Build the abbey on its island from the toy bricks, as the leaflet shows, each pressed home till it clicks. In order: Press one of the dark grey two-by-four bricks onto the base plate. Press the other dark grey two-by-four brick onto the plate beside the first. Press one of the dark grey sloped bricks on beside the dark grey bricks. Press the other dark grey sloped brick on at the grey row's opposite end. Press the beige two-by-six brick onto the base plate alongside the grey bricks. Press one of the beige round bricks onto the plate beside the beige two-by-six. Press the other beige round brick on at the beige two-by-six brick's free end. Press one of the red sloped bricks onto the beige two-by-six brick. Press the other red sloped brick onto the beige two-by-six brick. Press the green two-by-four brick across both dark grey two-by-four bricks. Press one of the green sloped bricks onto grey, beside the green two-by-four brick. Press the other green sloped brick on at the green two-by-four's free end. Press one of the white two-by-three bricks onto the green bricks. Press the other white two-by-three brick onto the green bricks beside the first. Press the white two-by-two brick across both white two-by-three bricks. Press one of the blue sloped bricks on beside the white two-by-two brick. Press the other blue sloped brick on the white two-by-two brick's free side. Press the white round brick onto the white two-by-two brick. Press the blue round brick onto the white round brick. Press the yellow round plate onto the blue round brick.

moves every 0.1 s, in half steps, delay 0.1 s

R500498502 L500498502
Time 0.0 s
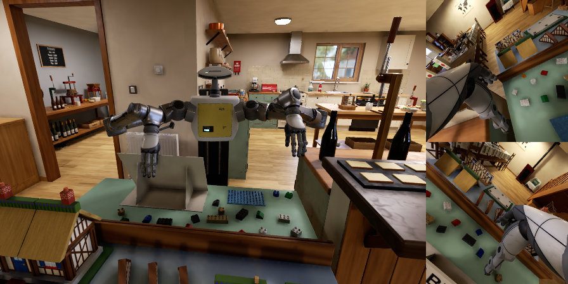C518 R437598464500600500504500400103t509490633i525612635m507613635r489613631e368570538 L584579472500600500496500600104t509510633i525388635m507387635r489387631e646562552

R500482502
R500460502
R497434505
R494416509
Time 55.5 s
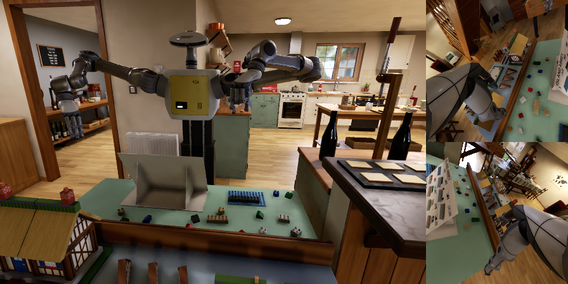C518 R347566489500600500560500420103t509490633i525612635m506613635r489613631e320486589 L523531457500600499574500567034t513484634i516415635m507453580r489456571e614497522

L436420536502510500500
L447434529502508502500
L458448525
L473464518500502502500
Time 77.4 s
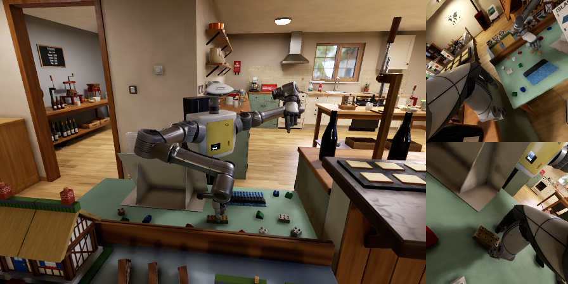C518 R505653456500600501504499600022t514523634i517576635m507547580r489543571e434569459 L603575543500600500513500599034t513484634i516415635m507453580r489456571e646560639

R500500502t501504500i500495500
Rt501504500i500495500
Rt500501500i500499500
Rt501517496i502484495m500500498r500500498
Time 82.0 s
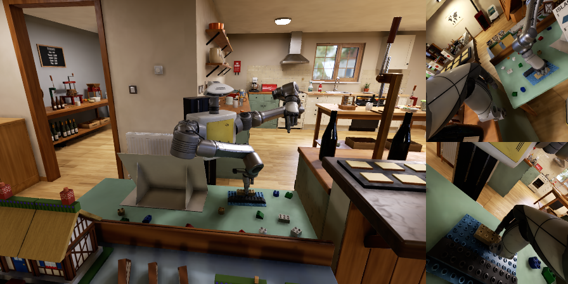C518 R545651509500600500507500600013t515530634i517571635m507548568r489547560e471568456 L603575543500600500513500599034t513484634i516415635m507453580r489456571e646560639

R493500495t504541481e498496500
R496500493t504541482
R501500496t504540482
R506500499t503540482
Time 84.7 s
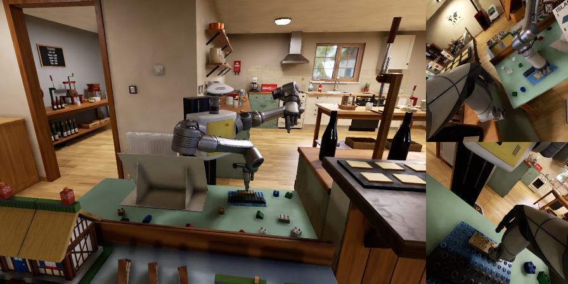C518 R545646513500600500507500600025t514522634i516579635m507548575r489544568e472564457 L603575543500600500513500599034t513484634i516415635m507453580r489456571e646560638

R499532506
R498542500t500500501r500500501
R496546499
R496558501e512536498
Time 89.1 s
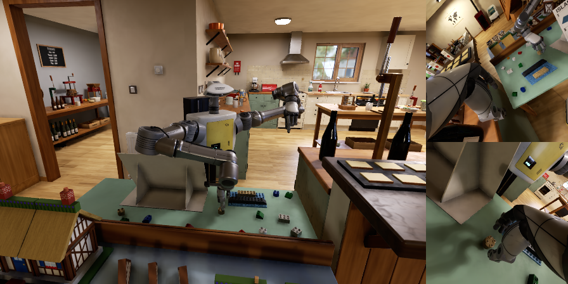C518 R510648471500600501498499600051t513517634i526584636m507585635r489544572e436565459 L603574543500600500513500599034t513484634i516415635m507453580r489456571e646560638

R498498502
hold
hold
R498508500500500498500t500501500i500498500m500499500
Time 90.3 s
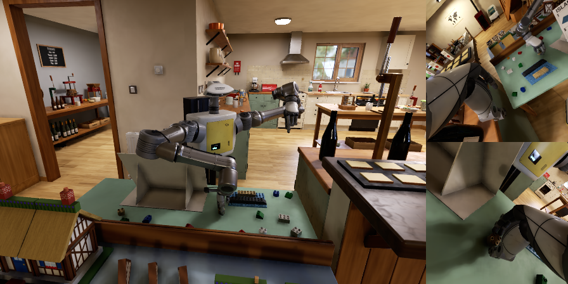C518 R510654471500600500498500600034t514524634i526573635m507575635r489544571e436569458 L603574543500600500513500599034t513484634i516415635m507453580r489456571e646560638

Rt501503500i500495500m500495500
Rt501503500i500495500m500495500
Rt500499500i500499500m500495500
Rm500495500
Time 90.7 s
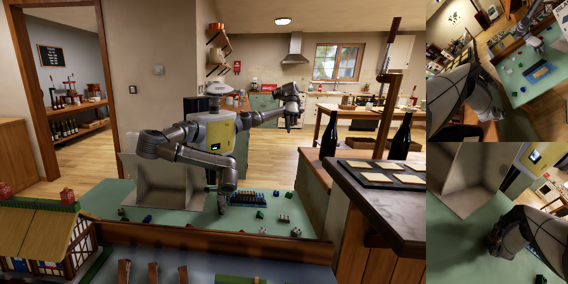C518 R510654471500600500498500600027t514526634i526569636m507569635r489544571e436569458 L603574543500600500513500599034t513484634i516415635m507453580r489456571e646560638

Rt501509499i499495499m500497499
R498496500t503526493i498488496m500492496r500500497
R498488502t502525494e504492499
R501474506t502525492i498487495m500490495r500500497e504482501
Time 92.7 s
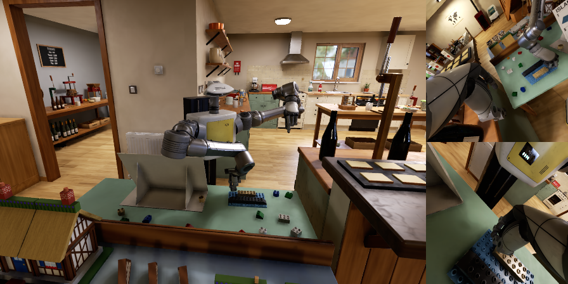C518 R528650509500600500483500599000t519551627i526558633m506551628r489546560e462568455 L603575543500600500513500599034t513484634i516415635m507453580r489456571e646560639

Rt497487507i498503502m501508507
Rt498490507i497500502m500505506
Rt499498503i499498501m500499502r500500503
Rt501504501i500496500m500497500
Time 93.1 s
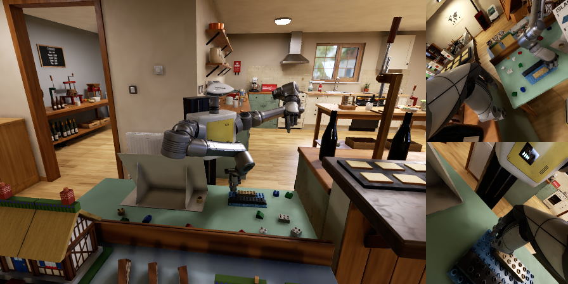C518 R528650509500600500483500599001t517541634i526559635m507557635r489543571e461568455 L603575543500600500513500599034t513484634i516415635m507453580r489456571e646560639

R498492500t499497500i500505500m500507500
R498480500t499492500i500509500m500511500
R498470502t498488500i500513500m500514500
R498464502t498488500i500512500m500512500
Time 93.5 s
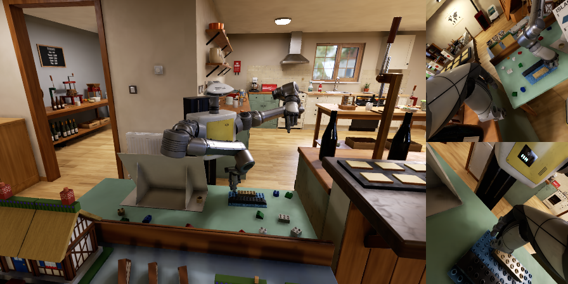C518 R528648509500600500483500599010t516538634i526563635m507564635r489543571e461567455 L603575543500600500513500599034t513484634i516415635m507453580r489456571e646560639

R500468500t498489499i500512500m500511500
R498482500t498489499i500511500m500511500
Rt498489499i500511500m500511500
Rt498491500i500509500m500509500
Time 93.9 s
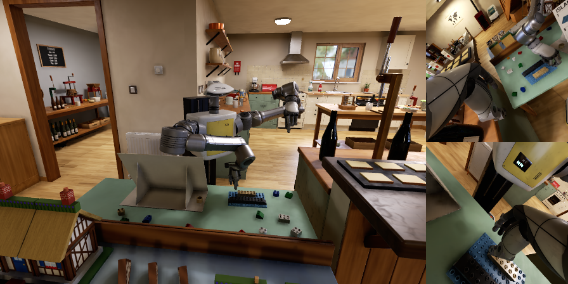C518 R528643509500600500483500599038t514524634i526578635m507578635r489543571e460564456 L603575543500600500513500599034t513484634i516415635m507453580r489456571e646560639

hold
hold
Rt499497501i499503501m500499499
Rt498492501i497510502m499484492
Rt497483501i494518501m499467472
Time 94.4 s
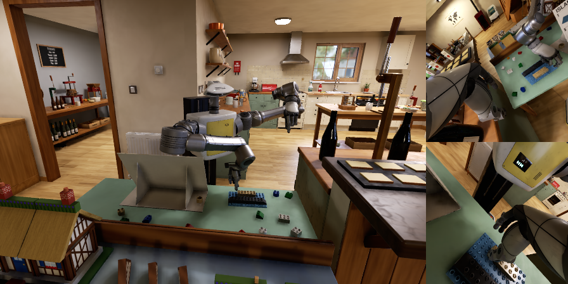C518 R528643509500600500483500599053t513516634i526586635m507585635r489543571e460564456 L603575543500600500513500599034t513484634i516415635m507453580r489456571e646560639

Rt497478499i494519499m499468458
Rt497482498i493516497m502480457
Rm502493474
Rm500498489
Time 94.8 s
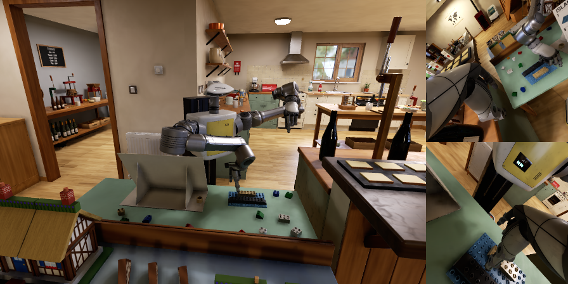C518 R528643509500600500483500599069t509493634i519608636m506549592r489543571e460564456 L603575543500600500513500599034t513484634i516415635m507453580r489456571e646560639

Rm500500496
Rt500501500i500496501m500500498
R493498495501504504500t501505500i500492501
R483498489502510510500t501508501i500489501
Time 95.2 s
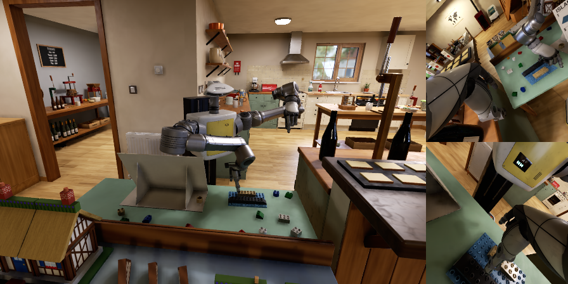C518 R528643509500600500483500599072t509491633i516611634m506547580r489543571e460564456 L603575543500600500513500599034t513484634i516415635m507453580r489456571e646560639

R474500483503516516500t501510500i500489500e484494501
R469500480504520520500t502510500i500490500
R464498477505524523500t502510500i500490500
R462500473505526525500t502510500i500490500
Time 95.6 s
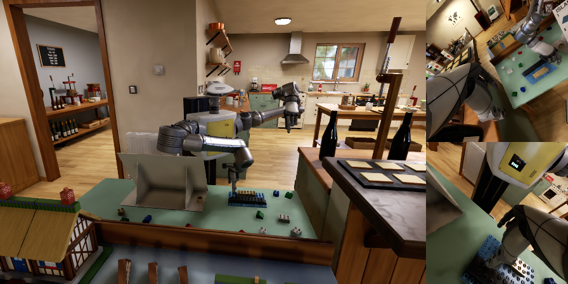C518 R523643506490599503494497600054t511502634i516597635m507547580r489543571e457563456 L603575543500600500513500599034t513484634i516415635m507453580r489456571e646560639

R461500469506526527500t502511500i500495500
R459500470508526527500t501504500i500495500
R457500470506528529500t501504500e476496503
R455502469506528529500t500503500e474496503
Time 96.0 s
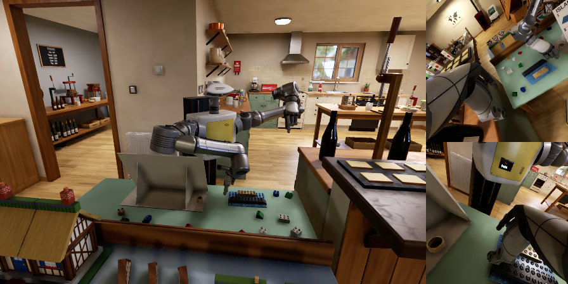C518 R514643500472595512514492599038t513513634i516588635m507547580r489543571e450564457 L603574543500600500513500599034t513484634i516415635m507453580r489456571e646560639

R455502469506528529500e474500503
R455502469506528529500e474504503
R457500468506528527500t500501500i501495500e477500505
R459502470506526527500t500497500i500499500e480502504
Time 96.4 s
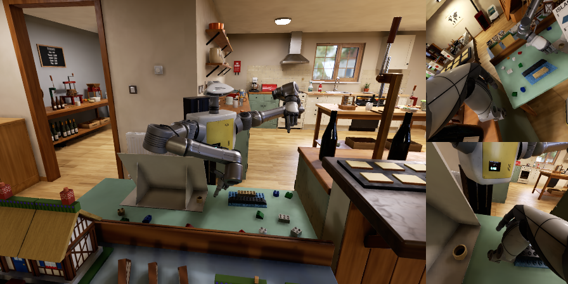C518 R504643494457587524536493593034t513516634i516586635m507547580r489543571e444563458 L603575543500600500513500599034t513484634i516415635m507453580r489456571e646560639

R462502473505524525500t500501500
R464500477505522523500t500501500
R467500478504520520500i500501500
R472500481504516518500i500501500
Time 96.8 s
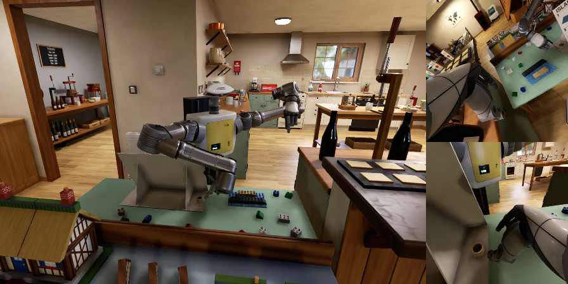C518 R496643489447576537554497584033t513516634i516584635m507547580r489543571e438563459 L603574543500600500513500599034t513484634i516415635m507453580r489456571e646560638

R481500488502510512500
hold
hold
hold
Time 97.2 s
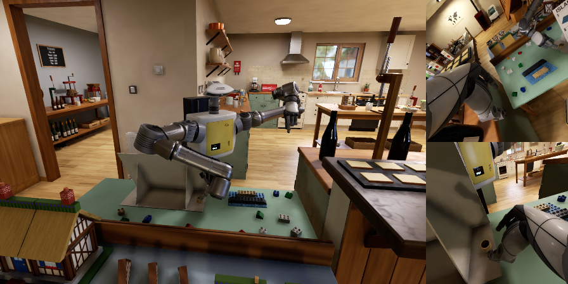C518 R492643486444571543561500579033t513517634i516585635m507547580r489543571e435564460 L603574543500600500513500599034t513484634i516415635m507453580r489456571e646560638

hold
R488516511
R475534519
R470540523
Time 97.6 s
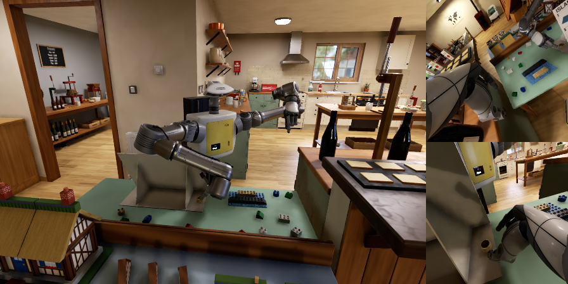C518 R491644487444571543561500579033t513517634i516585635m507547580r489543571e435564460 L603574543500600500513500599034t513484634i516415635m507453580r489456571e646560638

R474534520500502500500
R479528517e498510498
R484520513500500500500
R489512508
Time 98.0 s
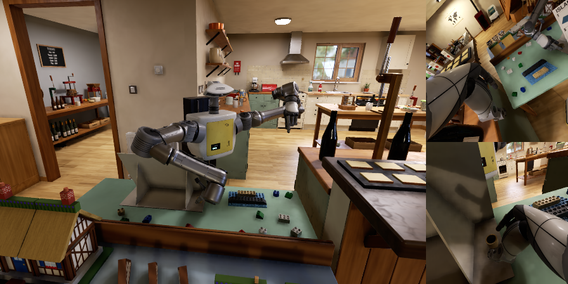C518 R486652491444571544561500579033t513517634i516585635m507547580r489543571e432567460 L603574543500600500513500599034t513484634i516415635m507453580r489456571e646560638

R493508506
hold
hold
hold
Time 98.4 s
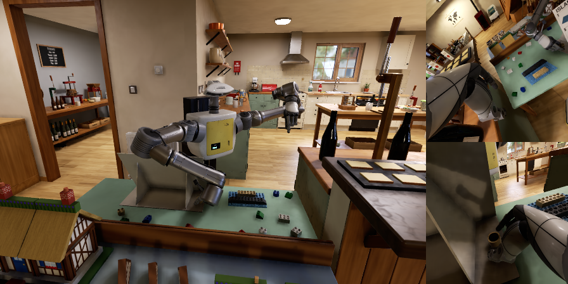C518 R484654492444571543561500579033t513517634i516585635m507547580r489543571e432568460 L603574543500600500513500599034t513484634i516415635m507453580r489456571e646560639

Rt500503500i500496500
Rt501504500i500495500
Ri500495500
Rt501503500i500495500
Rt501503500i500495500
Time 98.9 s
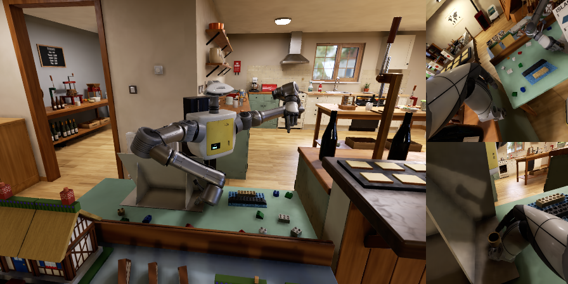C518 R484654492444571543561500579027t514520634i516580636m507547580r489543571e432568460 L603574543500600500513500599034t513484634i516415635m507453580r489456571e646560639

Ri500495500
Rt501503500i500495500
Rt501503500i500495500
Rt501504500i500495500
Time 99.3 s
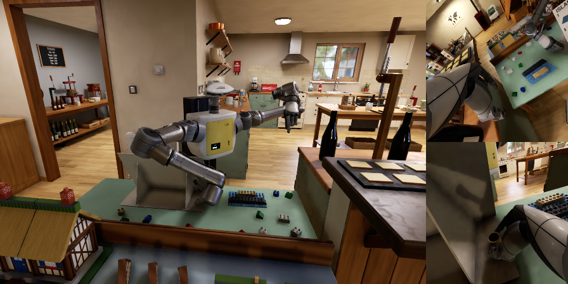C518 R484654492444571543561500579021t514523634i517574636m507547580r489543571e432568460 L603574543500600500513500599034t513484634i516415635m507453580r489456571e646560639

Ri500494500
Rt501503501i500494500
Rt500502500i500496499
Rt501509498i501491497m500500498r500500498
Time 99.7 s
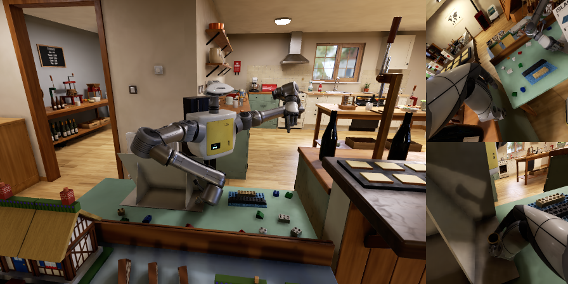C518 R484654492444571543561500579017t514525634i516570636m507547580r489543571e432568460 L603574543500600500513500599034t513484634i516415635m507453580r489456571e646560639

Rt501516496i502486495m500500496r500500497
Rt501518495i502484495r500500497
Rt501519495i502483495m500500497r500500497
Rt501518496m500500497r500500497
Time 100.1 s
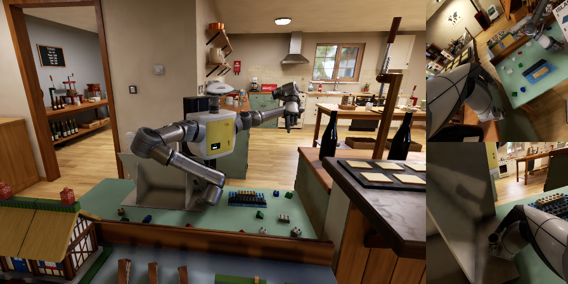C518 R484654492444571543561500579015t515527634i516569635m507547576r489543568e432568460 L603574543500600500513500599034t513484634i516415635m507453580r489456571e646560639

Rt501517496i503483495m500500497r500500497
Rt501517496m500500497r500500497
Rt501518496m500500497r500501497
Rt501518496m500500497r500501497
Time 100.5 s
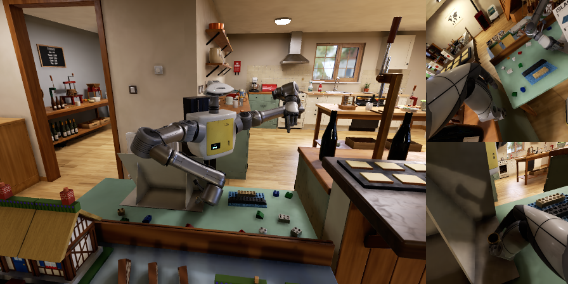C518 R484654492444571543561500579015t515527634i517569636m507547573r489543564e432568460 L603574543500600500513500599034t513484634i516415635m507453580r489456571e646560639

Rt501518495m500500497
Rt501518495m500500497r500501498
Rt501518495m500501498
Rt501517495m500501498r500501499
R500492500t501517495m500501499r500502499
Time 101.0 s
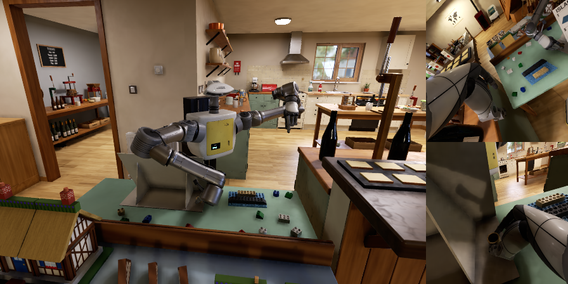C518 R484654492444571543561500579015t515527634i517569636m507548569r489545561e432568460 L603574543500600500513500599034t513484634i516415635m507453580r489456571e646560639

R502482500t501517495
R509472494t501517496
R521466485t501517496
R532460477495494495500t501517496
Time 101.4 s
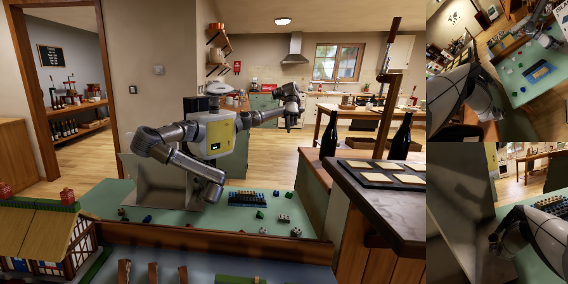C518 R485651491444571543561500579015t515527634i517569636m507548568r489547560e432566460 L603574543500600500513500599034t513484634i516415635m507453580r489456571e646560639

R538452476488486484500t501518496
R534458479481480469500t501518496e501470506
R532480479478480454500t501518496e482478510
R528498478476482444500t501517495e466490513
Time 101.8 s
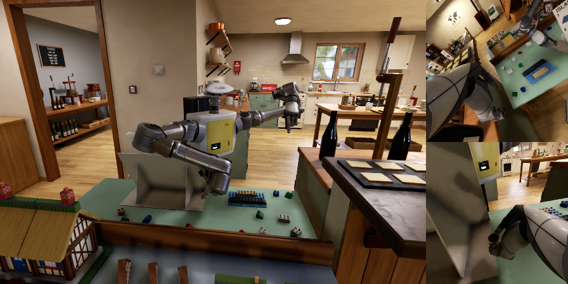C518 R493643485450580533554500584015t515527634i517569636m507548568r489547560e433562460 L603575543500600500513500599034t513484634i516415635m507453580r489456571e646560639

R528504476478484441500t501517495e459492517
R528506476478484441500t501517495e457498517
R528506476476484442500t501517496
R528506476476484442500t501517496
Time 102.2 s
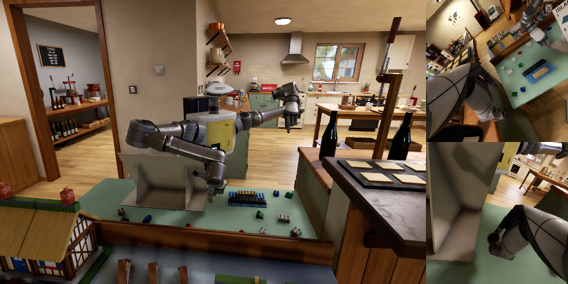C518 R500644479484598513542495591015t515527634i517569636m507548568r489547560e425560464 L603575543500600500513500599034t513484634i516415635m507453580r489456571e646560638

R526508476478484441500t501517496
R528510476478484441500t501518496
R528512476476484442500t501518496
R519514482478486445500t501518496
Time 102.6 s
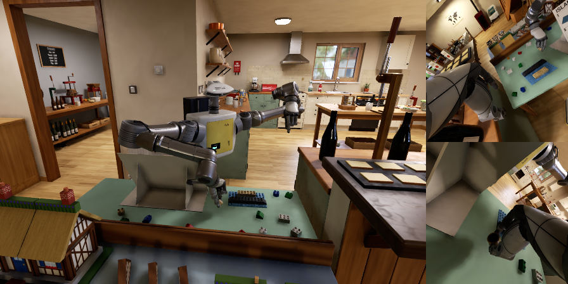C518 R508646473526597496528497596015t515527634i517569636m507548568r489547560e415562468 L603574543500600500513500599034t513484634i516415635m507453580r489456571e646560639

R504518491486494452500t501517495
R496522501489498457500t501517495
R493524504491500459500t501517495
R492522502493500469500t501517496
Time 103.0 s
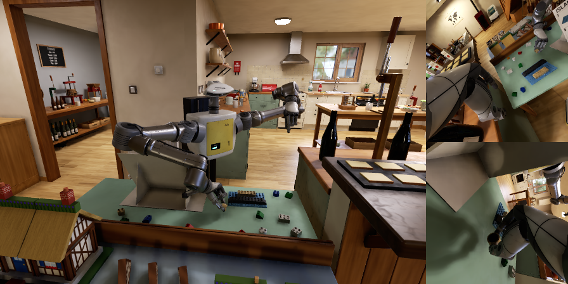C518 R512649470558580487522500598015t515527634i517569636m507548568r489547560e407565473 L603574543500600500513500599034t513484634i516415635m507453580r489456571e646560639

R496522501497500484500t501517496e494510501
R498518502t501517496
R500510502t501518496
R500504502t501518496
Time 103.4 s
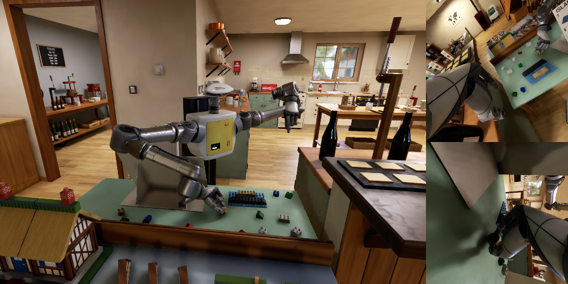C518 R512654470569571485522500598015t515527634i517569636m507548568r489547560e405568474 L603574543500600500513500599034t513484634i516415635m507453580r489456571e646560638

Rt501518496
Rt501518495
Rt501518495
Rt501518495
Rt500509498i501491497
Rt500500501i500499500
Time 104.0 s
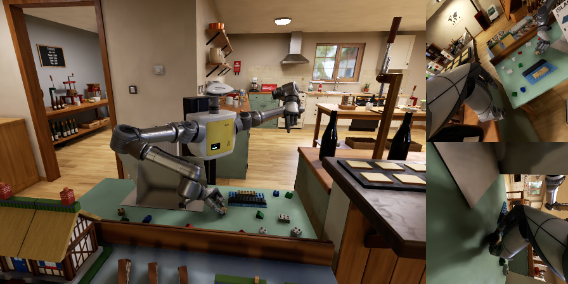C518 R512654470569571485522500598015t515527634i517569636m507548568r489547560e405568473 L603574543500600500513500599034t513484634i516415635m507453580r489456571e646560638

Rt500499500i500501500
hold
Rt500500499i500501500
Rt500499500i500501500
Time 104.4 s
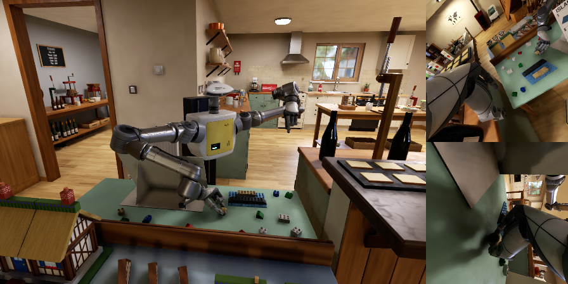C518 R512654470569571485522500598018t514525634i517571636m507548568r489547560e405568473 L603574543500600500513500599034t513484634i516415635m507453580r489456571e646560638

Rt499496500i500505500m500500501
Rt499492500i500511500m500499506r500498505
Rt499492500i500511500m500498508
Rt500496500m500498508r500499506
Rt500499500m500500506r500499506
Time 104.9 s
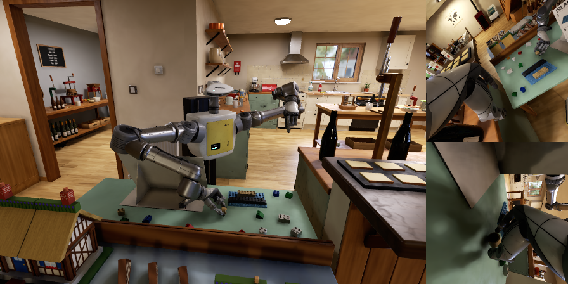C518 R512654470569571485522500598029t513518634i517580636m507547573r489545564e405569473 L603574543500600500513500599034t513484634i516415635m507453580r489456571e646560638

Rt500502500m500501504r500499505
Rr500499504
Rr500499502
Rm500500501
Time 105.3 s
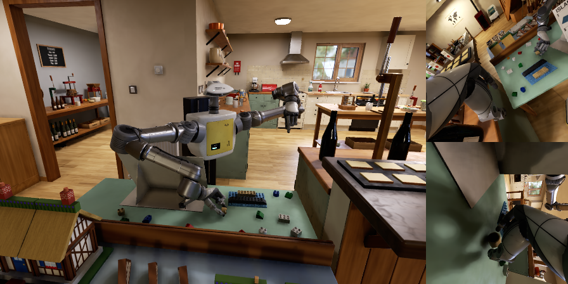C518 R512654470569571485522500598030t513518634i517583636m507547579r489544571e405569473 L603574543500600500513500599034t513484634i516415635m507453580r489456571e646560638

hold
R502498502503500516500
R506494501509500541500
R513492501513500563500
R514492499515500570500
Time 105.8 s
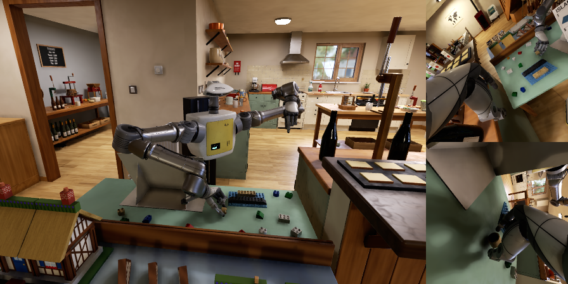C518 R512654470554583489522499598030t513519634i517583636m507547580r489543571e408567471 L603574543500600500513500599034t513484634i516415635m507453580r489456571e646560638

R514494497513500571500e608486451
R514496497513500571500
R514496499513500571500
R515498501515500572500
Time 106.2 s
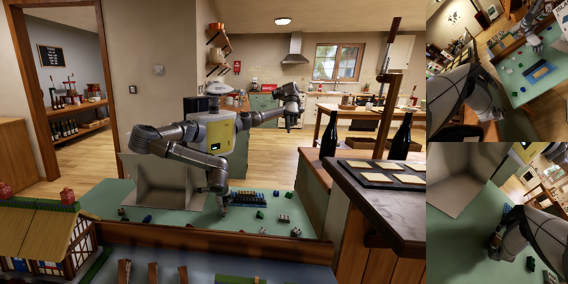C518 R513654470506600499522500598030t513519634i517583636m507547580r489543571e429565461 L603574543500600500513500599034t513484634i516415635m507453580r489456571e646560638

R514500499515500572500e644512474
R515502501515500572500e646520484
R515504501515500570500e644530494
R513506501515500570500
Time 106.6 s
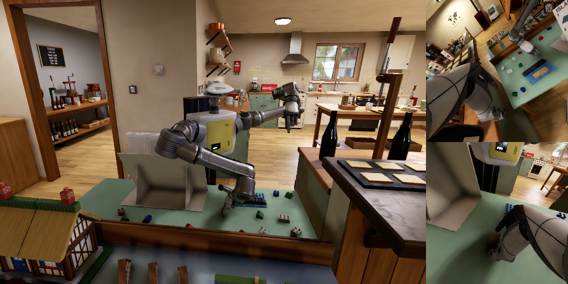C518 R514654470456589510522500598030t513519634i517583636m507547580r489543571e457567456 L603575543500600500513500599034t513484634i516415635m507453580r489456571e646560638

R508504500510500555500
R502502502504498528500
R498500502502498508500
hold
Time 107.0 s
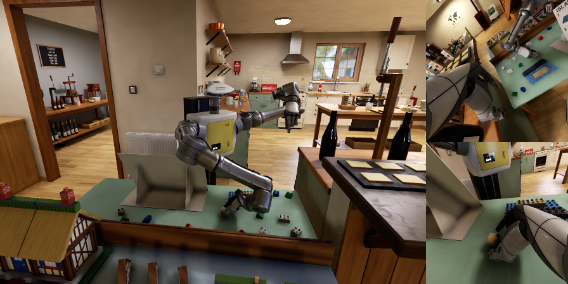C518 R514654469431571515522500598030t513519634i517583636m507547580r489543571e477574456 L604575543500600500513500599034t513484634i516415635m507453580r489456571e646560638

hold
Rt501503500i500496500
R498500500t501505500i500494500
R496500501500502498500
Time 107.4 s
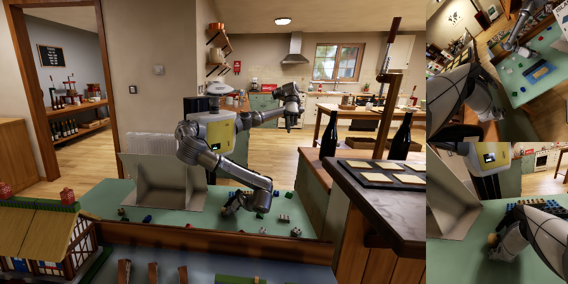C518 R514654469431571515522500598028t514520634i517581636m507547580r489543571e477574456 L603575543500600500513500599034t513484634i516415635m507453580r489456571e646560639

Rt501504500i500494500
Rt501503500i500494500
Rt501503500i500494500
Rt501504500i500494499
